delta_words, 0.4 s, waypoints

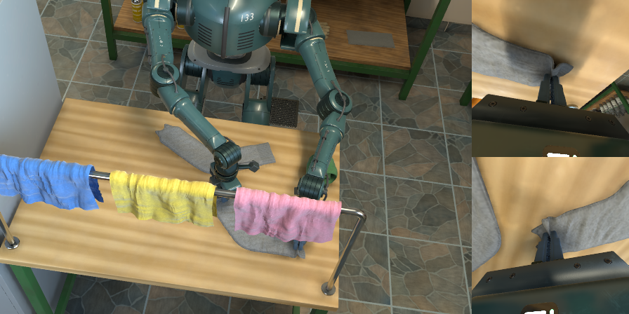R 62 1395 924, 1 100 1, 48 0 -88, 4. L 278 1393 767, -4 95 -31, 99 0 -13, 4. Base. Camera 2210, 6 79 61, 100 -7 0

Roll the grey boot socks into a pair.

R near 2 tipnear 1 open 2 L left 2 open 2 B500499501
